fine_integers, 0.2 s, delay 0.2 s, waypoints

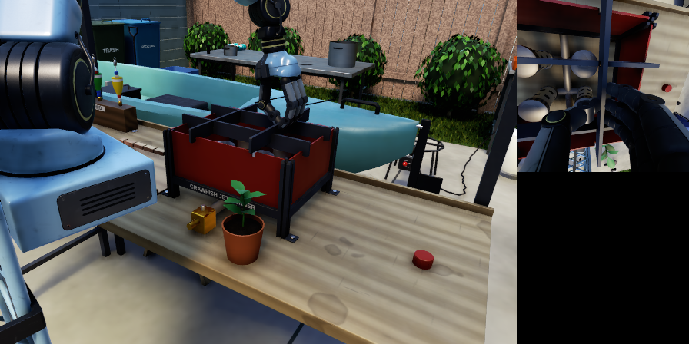R 635 12 254, 5 -20 -98, 23 -95 21, 1, tips 0 -14 175, 30 11 177, 0 11 177, -30 11 177. Base. Camera -96 -614 544, 65 63 -42, 71 -71 3
63546,1177,25412,29126,3524,360,139,0,-1375,17485,3034,1103,17711,0,1094,17730,-3034,1102,17709,0,0,0

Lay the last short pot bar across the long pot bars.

63496,1244,24055,29212,3540,375,0,0,1241,16077,3034,-298,17102,0,-296,17102,-3034,-195,17201,0,2,-2
